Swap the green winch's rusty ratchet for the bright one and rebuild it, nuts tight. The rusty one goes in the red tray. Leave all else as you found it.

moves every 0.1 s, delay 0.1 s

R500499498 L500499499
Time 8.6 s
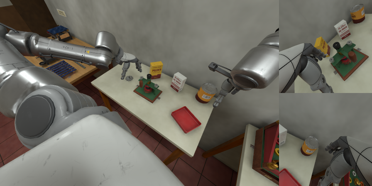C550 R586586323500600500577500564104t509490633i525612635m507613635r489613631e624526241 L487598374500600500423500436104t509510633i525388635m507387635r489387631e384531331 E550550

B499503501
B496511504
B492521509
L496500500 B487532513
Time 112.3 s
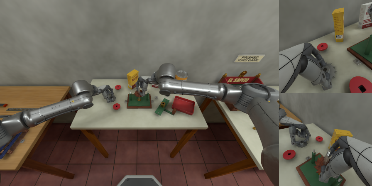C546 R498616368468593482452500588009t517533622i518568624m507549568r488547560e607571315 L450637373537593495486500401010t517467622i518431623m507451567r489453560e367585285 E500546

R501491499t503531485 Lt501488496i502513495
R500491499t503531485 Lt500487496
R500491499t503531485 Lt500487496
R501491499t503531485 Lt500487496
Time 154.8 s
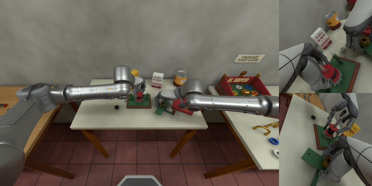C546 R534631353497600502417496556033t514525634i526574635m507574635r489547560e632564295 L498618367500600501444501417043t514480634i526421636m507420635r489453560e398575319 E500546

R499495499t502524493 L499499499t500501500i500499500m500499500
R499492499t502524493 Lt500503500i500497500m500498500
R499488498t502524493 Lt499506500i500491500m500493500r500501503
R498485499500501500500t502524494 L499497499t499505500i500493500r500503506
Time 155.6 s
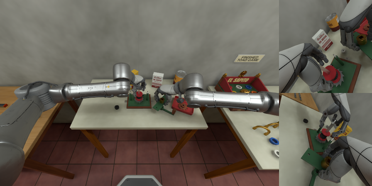C546 R529619355497600502428497570033t514525634i526574635m507574635r489547560e629563298 L497613368500600501444501417055t513485634i526413636m507413635r489457569e398572320 E500546

R472466511500518499500t502524493 L491471505500502500500r500500502
R471467511500519499500t502524493 L482469512500503500500
R470468510501519499500t502524493 L473468519499504500500
R469469511501518499500t502524493e460491533 L467470524499505500500
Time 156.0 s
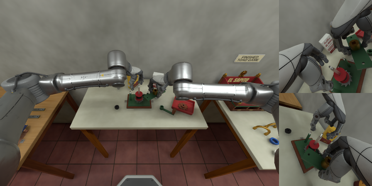C546 R517605360499600502451497587033t514525634i526574635m507574635r489547560e616562311 L491600373499600501440500420055t513485634i526414636m507413635r489457571e393561320 E500546

R468470512500518499500t502524493e456488533 L463474527500505500500
R468472512500518499500t502524494e455489530 L462481528500504500500
R468477512500519499500t502524494e453491527 L460492530500504500500
R470482511500519499500t502524493e453493523 L460502530500504500500
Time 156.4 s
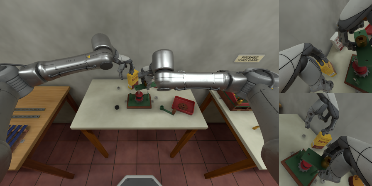C546 R504595365501600502477498597033t514525634i526574635m507574635r489547560e597558324 L475593385500600500435500424055t513485634i526414636m507413635r489457571e385553316 E500546

R477493508501518499500t502524493e459498517 L464518526500504500500
R486504504501517499500t502524493e471504510 L471531522501504500500
R495508501500511500500t502524493e485506504 L479541516501504500500
R500507500t501524493 L486546511501504500500
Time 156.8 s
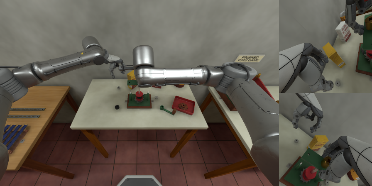C546 R497595368502600502500498600033t514525634i526574635m507574635r489547560e585558329 L462605396500600500430500429055t513485634i526414636m507413635r489457571e383557314 E500546

R502503499t501524493 L491549506500504501500
R501500498t501524493 L495548503500505501500
Rt501524493 L498539500501505500500
Rt501524493 L500528499501504500500
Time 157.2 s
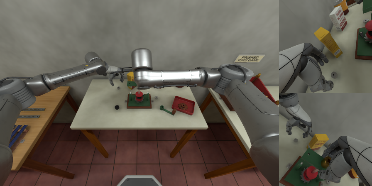C546 R497597368502600502500498600033t514525634i526574635m507574635r489547560e584559329 L459625398500600500425500434055t513485634i526414636m507413635r489457571e385567313 E500546

Rt501524493 L500513499
Rt501524493
Rt501524493 L501499498500500500500
Rt501524493
Rt501524493
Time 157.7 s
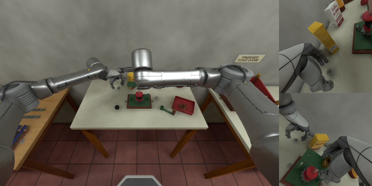C546 R497597368502600502500498600033t514525634i526574635m507574635r489547560e584559329 L458629398500600500424500435055t513485634i526414636m507413635r489457571e385569313 E500546

Rt501524493
Rt501524493 L501498499
R502497499t501524493 L502498499
Rt501524493 L503497499
Rt501524493
Rt501524493
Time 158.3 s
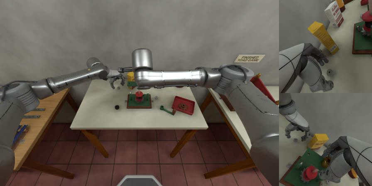C546 R497597368502600502500498600033t514525634i526574635m507574635r489547560e585559329 L459629398500600500424500435055t513485634i526414636m507413635r489457571e386569313 E500546

Rt501524493
Rt501524493
R501498498501500500500t501524493
R502499498503500499500t501524493
R502500498503501499500t501524493
R501502498t501524493
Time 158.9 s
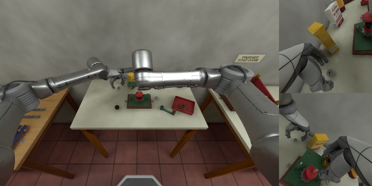C546 R498597368503600504500496600033t514525634i526574635m507574635r489547560e585560328 L459629398500600500424500435055t513485634i526414636m507413635r489457571e386569313 E500546

R500504498t501524493
R500506499t501524493
R501507499t501524493
R501508498t501524493
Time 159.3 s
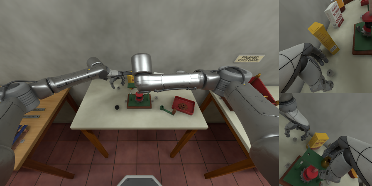C546 R498600368503600504501496600033t514525634i526574635m507574635r489547560e585562328 L459629398500600500424500435055t513485634i526414636m507413635r489457571e386569313 E500546

R501510498t501524493
R500514499t501524493
R500518499t501524493m499489496
R501522499t501524493e501511497
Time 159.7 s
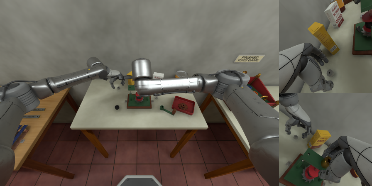C546 R498607368503600504501496600033t514525634i526574635m507574635r489547560e584567327 L459629398500600500424500435055t513485634i526414636m507413635r489457571e386569313 E500546

R501523499t501524493e502513496
R501516499t501524493e501510497
R501509498t501524493e500506498
Rt501524493e500502499
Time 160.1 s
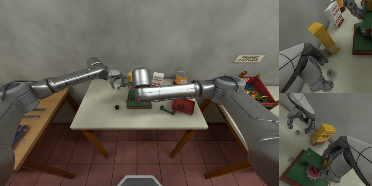C546 R498616368503600504501496600033t514525634i526574635m507574635r489547560e585571326 L459629398500600500424500435055t513485634i526414636m507413635r489457571e386569313 E500546

Rt501523494
R500500499t501523494m500488496
Rt501523494
R501501499t500514497i499493498m500493498
R501500499t500502500i500499500m500499500
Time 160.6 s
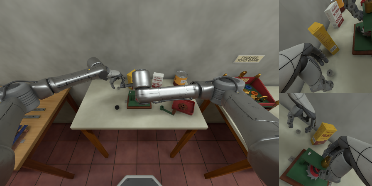C546 R498616368503600504501496600034t514525634i526574635m507575635r489547560e585571326 L459629398500600500424500435055t513485634i526414636m507413635r489457571e386569313 E500546

R501499499t500499500i500501500m499500500
Rm499501500
Ri500501500
Rt500499500i500501500m500501500
Rt499496500i500504500m500504500
Rt499493500i500507500m501508499r500498504
R501496499t499493500r501497507
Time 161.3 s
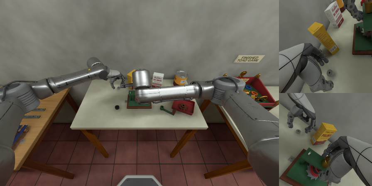C546 R498616368503600504501496600042t514521634i526579636m506579636r489547560e585571326 L459629398500600500424500435055t513485634i526414636m507413635r489457571e386569313 E500546

R500489499t500498500m500503500r501497507
R500481499r500499506
R501475499r500500504
R506474500t500501500r500500503e505484503
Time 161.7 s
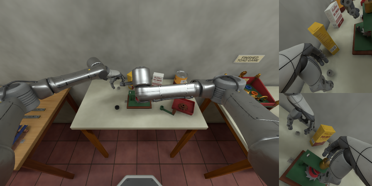C546 R498611368503600505501495600050t513517634i526584636m507584636r489543569e585568327 L459629398500600500424500435055t513485634i526414636m507413635r489457571e386569313 E500546

R518481503500499500500e517486498
R531492506499499501500e529493491
R541506508e537500485
R544517508498499501500
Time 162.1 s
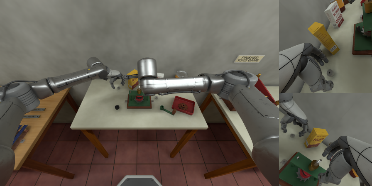C546 R507605370502600504500496600050t513518634i526584636m506583636r489543571e596564324 L459629398500600500424500435055t513485634i526414636m507413635r489457571e386569313 E500546

R541525507
R536532507
R528538505499500500500
R520538503498499501500e513516486
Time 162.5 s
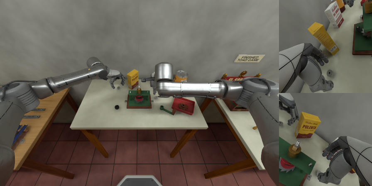C546 R523617374501600502499498600049t513518634i526584636m506583636r489543571e608570315 L459629398500600500424500435055t513485634i526414636m507413635r489457571e386569313 E500546

R511531501e506513491
R505521500
R501510499500500500500
hold
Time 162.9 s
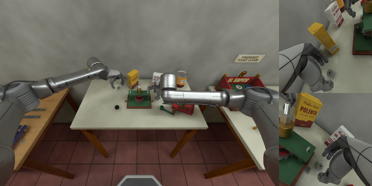C546 R528629374500600500498500600049t513518634i526584636m506583636r489543571e610574312 L459629398500600500424500435055t513485634i526414636m507413635r489457571e386569313 E500546

hold
L500499499
hold
hold
R499499500
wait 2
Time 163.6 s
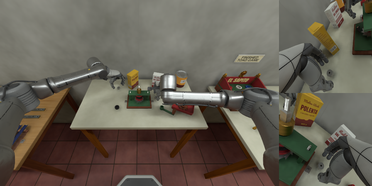C546 R527630375500600500498500600049t513518634i526584636m506583636r489543571e610574312 L459629398500600500424500435055t513485634i526414636m507413635r489457571e386569313 E500546

hold
R500504498t500503500i500497500m500497500 L500505499500501500500t500497500i500503500m500503500
R500510498500499500500t501505500i500495500m500495500 L500511500t501495500i500506500m500505500
R500511499i500494500m500495500 L501512500500501500500m500505500
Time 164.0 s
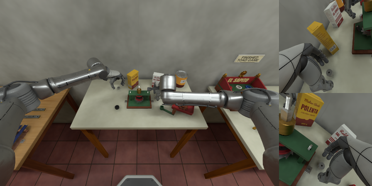C546 R527632374500600500497500600045t514520634i526581636m506581636r489543571e610575312 L459631398500600500423500436050t513482634i526417636m507416635r489457571e386570313 E500546

R500509499500499500500t501504500i500494500m500495500 L500509499500501500500t501496500i500506500m500505500
Rt501504500i500494500m500495500 L500505499500501500500t501496500i500506499m500505500
Ri500494500m500495500 Li500507499m500505500
R500499499t501504500i500494500m500495500 Lt501497500i500506500m500505500
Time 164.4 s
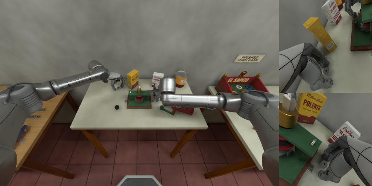C546 R527634374500600500496500600033t514525634i526573636m506574636r489543571e610577311 L459634399500600500422500437038t514477634i526425635m507422635r489457571e387572313 E500546

Rt501504500i500494500m500495500 Lt501497500m500505500
Rt501504500i500494500m500495500 Lt501496500i500504500m500505500
Rt501504500i500494500m500494500 Li500505500m500505500
Rt501504500i500494500m500494500 Lt501496500i500505500m500505500
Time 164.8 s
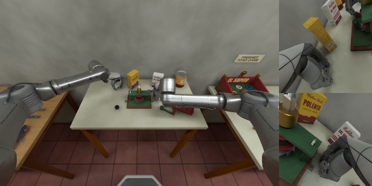C546 R527634374500600500496500600021t515529634i526566636m506568636r489543571e610577311 L459634399500600500422500437028t515474634i526430635m507429635r489457571e387572313 E500546

Rt501504500i500494500m500494500 Lt501496500i500505500m500505500
Rt501504500i500493499m500494499 Li500505500m500505500
Rt500503499i499497499m500498499 Lt501496500i500505500m500505500
Rt501512497i498495498m500496498r500500498 Lt501496500i500505500m500505500
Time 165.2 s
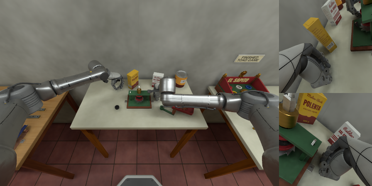C546 R527634374500600500496500600016t515530635i527561636m506563636r489543571e610577311 L459634399500600500422500437018t515470634i526436636m507435635r489457571e387572313 E500546

Rt502520494i498493497m500493496r500500497 Lt500501500i500506500m500505500
Rt502521493i498491496m500491495r500500497 Lt500496499i499502499m500502499
Rt502521493i498489496m499490495r500500497 L500499498t501487497i498504498m500504497r500500497
Rt502520494r500500497 Lt502478494i498506497m499506496
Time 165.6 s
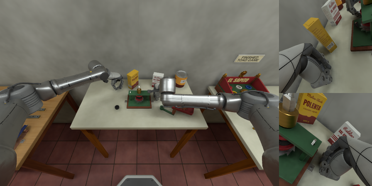C546 R527634374500600500496500600013t516533634i526562635m507564635r489543568e610577311 L459634398500600500422500437016t515469634i526439635m507437635r489457571e387572313 E500546

Rt502519494r500500497 Lt502479494i498508497m499508496r500500497
Rt502519494r500501497 Lt502480494i498511496m499510496r500500497
Rt502520494r500501497 Lt501481494r500500497
Rt501520494r500501497 Lt501481494r500500497
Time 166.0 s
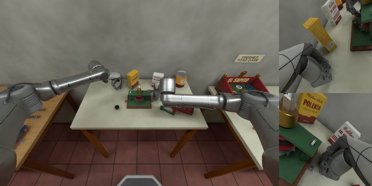C546 R527634374500600500496500600013t516533634i526561636m506563635r489544564e610577311 L459634398500600500422500437013t516467634i526439635m506437635r489456566e387572313 E500546

Rt501520494 Lt501481494r500499497
Rt501520494r500501498 Lt501481494r500499497
Rt501520494 Lt501481494i498510497r500499497
Rt501520494r500502499 L500499499t501480494r500499497
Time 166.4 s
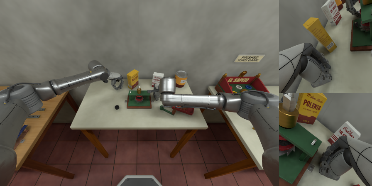C546 R527634374500600500496500600013t516533634i526561636m506563635r489545561e610577311 L459634398500600500422500437013t516467634i526439635m506437635r489455563e387572313 E500546

Rt501520494 Lt501480494
Rt501520494 Lt501480494r500499499
Rt501520494 Lt501480494r500499499
Rt501520493 Lt501480494
Rt501520493m500490496 Lt501481494
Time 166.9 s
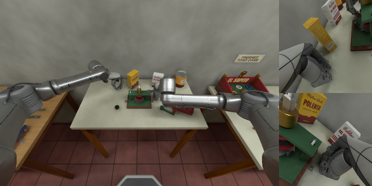C546 R527634374500600500496500600013t516533634i526561636m506563635r489547560e610577311 L459634398500600500422500437013t516467634i526439636m506437635r489454560e387572313 E500546

R500498499t501520493 L500498499t501481494
R500495499t501519494 L500496499t501481494
R501492499t501519494 L500492499t500481494
R501489499t500519494 L500488499t500481494i498510496
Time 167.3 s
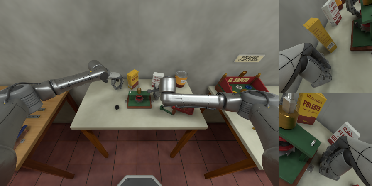C546 R527633374500600500496500600013t516533634i526561636m506563635r489547560e610576311 L459633398500600500422500437013t516467634i526439636m506437635r489454560e387571313 E500546

R500484499500496501500t500519494 L500480498t500481494
R499478499500489501500t500519494 L500470498t500481494e497483503
R499472498500484500500t500519494 L502460496500499500500t500480494i498509496e496477504
R497468497500482500500t500520494 L505453494t500480494
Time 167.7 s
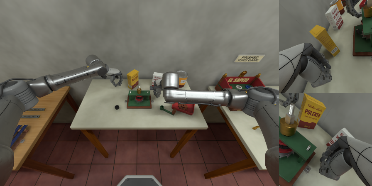C546 R527624374500600500482500598013t516533634i526561636m506563635r489547560e613569311 L459621398500600500423500436013t516467634i526439636m506437635r489454560e384564314 E500546

R493465496500482501500t500520494e508472502 L508451490500499500500t500480494
R490465495500482501500t500520494e506470503 L512453485500499499500t500481494
R486467494500482500500t500520494 L517458479500499499500t500481494
R481470492500482500500t500520493 L523467472499499500500t500481494
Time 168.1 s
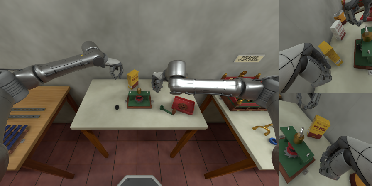C546 R523610372500600500456500590013t516533634i526561636m506563635r489547560e616557313 L464601392501600501424501435013t516467634i526439635m506437635r489454560e382555314 E500546

R477477490500483501500t500520493 L528480466499499500500t500481494
R475487489500483501500t500520493 L531493463500499500500t500481494
R479497491500482501500t500520494 L531506463500499500500t500480494
R487505494500482501500t500520494 L530516464499499499500t499480494
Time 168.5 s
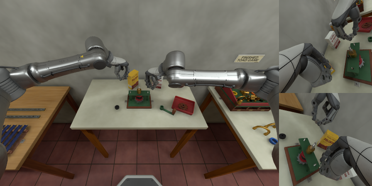C546 R513604369499600500434499575013t516533634i526561636m506563635r489547560e613553316 L477598377500600501425501434013t516467634i526439635m506437635r489454560e382555314 E500546

R494509496500487501500t500520494 L524520471t499481494
R498509498500494500500t500520494 L516520481500499500500t499481494
R500506499t500520493 L508517489t499480494
R500503499t500520493 L503512495t499480494
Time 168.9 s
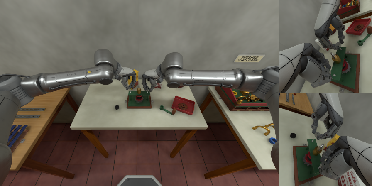C546 R511608368499600500425499566013t516533634i526561636m506563635r489547560e612554316 L484606368500600500426500433013t516467634i526439635m506437635r489454560e384563314 E500546

Rt500520493 L501507498t499480494
Rt500520494 Lt499480494
Rt499520494 Lt499480494
Rt499520494 Lt499480494
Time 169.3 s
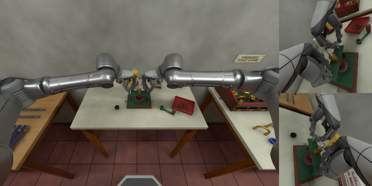C546 R511608368499600500425499567013t516533634i526561636m506563635r489547560e612554316 L485608368501600500426500433013t516467634i526439635m506437635r489454560e385565314 E500546

Rt499520493 Lt499480493
R500499499501500500500t499520493 L500499499t499480493
R499500499502500500500t499520493 L500500498502500501500t499480493i498509497
R499503499502500500500t499520494 L500502498t499481494
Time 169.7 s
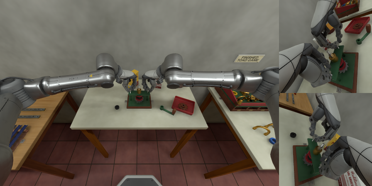C546 R511608368499600501425498567013t516533634i526561636m506563635r489547560e613555316 L485608368500600501426501433013t516467634i526439635m506437635r489454560e385565314 E500546

R500505499t499520494 L500504498t498481494
R500506499t499520494 L499506499t498481494
R500507499t499520493 L499507499t498481494
R500505499t499520493 L500506499t498481494
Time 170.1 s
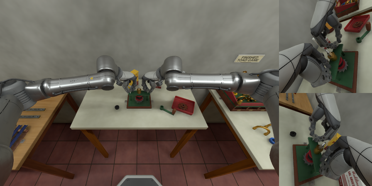C546 R511611368499600502425498567013t516533634i526561636m506563635r489547560e612557315 L484611368500600501426501433013t516467634i526439636m506436635r489454560e385567313 E500546

Rt499520493 Lt498481494
Rt499520493 Lt498481494
Rt499520494 Lt498481494
Rt499520494 Lt498481494
Rt499520494 L500499499t498481494
Rt499520494 Lt498481494
Rt499520493 Lt498481494
Rt499520493m500491496 Lt498481494
R500501499500501500500t499512497i498494498m500494498 L500500499500501500500t498488497i499506498m500506498
R500500499500504500500t500502500i500499500m500499500 L500500499500504500500t500498500i500501500m500501500
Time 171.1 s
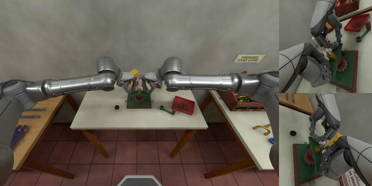C546 R511612368499600502426498567013t516533634i526561636m506563636r489547560e612557316 L484612368500600502426501433014t516467634i526439636m506437635r489454560e385567314 E500546

R500500499500505500500t500499500i500501500m500501500 L500501499501505500500t500501500i500499500m500499500
hold
Rt500499500i500501500 Li500499500m500499500
Ri500501500m500501500 L500500499t500501500i500499500m500499500
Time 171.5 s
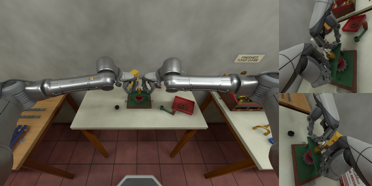C546 R511612368499600502429498570017t515531634i526563636m506565636r489547560e612558316 L484612368500600502423501437017t515469634i526437636m506435636r489454560e385566313 E500546

Rt499496500i500504500m500504500 Lt499504500i500496500m500495500
Rt499493499i499511499m500510499r500498504 Lt499508499i499489499m500490499r500502504
R503499497500498500500t499491500i499514500m500512500r500497507 L497499496499500500500t498510500i499486500m500488500r500501506
R510497491499494499500t499494500r500497507 L489498490498499500500t499505500m500492500r500501506
R517496490498492499500t500498500i500505500r500499506 L487498485t500501500i500495500r500501506
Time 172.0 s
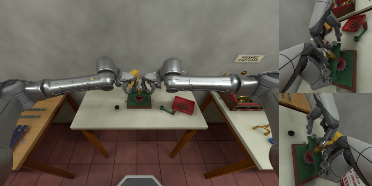C546 R512612367499600502427498568036t514523634i526575636m506576635r489544566e614557314 L483612367500600501423501436037t514478634i525425635m506424635r489455565e382566312 E500546

R519497500t500501500m501501500r500500504 L497498480499499500500t500498500r500501505
R523499503t500502500 L500500476t500498500r500501504
R531499490500500499500i498490499 L487500470i500504500m501512498
R526499471i498484499r500500501 L470500477i500501500m501519497
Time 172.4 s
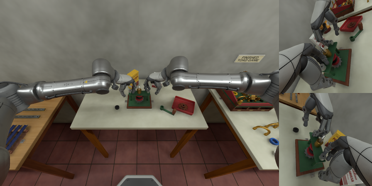C546 R521611366499600500423499564046t514523634i527593636m507578636r489544571e621553308 L481611358501600500424501436047t514477634i526422635m507406637r489456571e378566307 E500546

R500499457i500479498 L460500503m498524496
R474499466i500496499 L469500528m499511497
R458501490i500502500e472510524 L493502544m500499500
R463501514i500504501 L518501536m500494501
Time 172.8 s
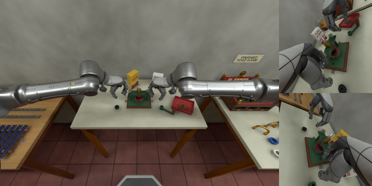C546 R518611354500600500423500564036t514524634i525573634m507578636r489544571e620557311 L468612364500600500424500435034t514477634i526423635m507429633r489457571e374563306 E500546

R492500530i500503501 L532499504m500494502
R516498532 L534498477
R524497524 L526497470
R528498510m498493498 L515498466i503506499
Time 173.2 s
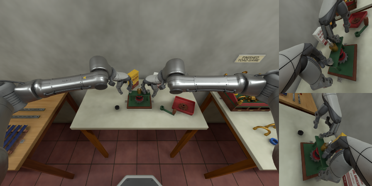C546 R515612364500600499423501563041t514524634i526579636m508582637r489544571e617554312 L480612365500600500424500434043t514476634i523412636m507421636r489457571e382566310 E500546

R534499490m499496499 L490499466i501511499m501507498e482499485
R527500472i498486499m500499500 L470501475500501500500i500503500m501517497e472492477
R502500458i500478498 L460501502i501500500m498525496
R475499466i500494499 L468500528i500499500m498512497
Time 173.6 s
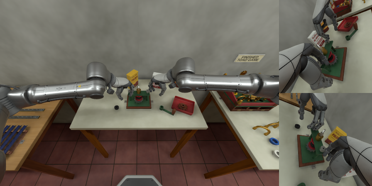C546 R524611360500600500423500564038t514524634i525578636m507577635r489544571e624554306 L473612355500600501423500436038t514477634i526424635m508421635r489457571e371564303 E500546

R458501490i500501500 L493501544m499501500
R464501513 L518501535m500496501
R492500529 L532500504
R517498532 L534497477m500497501
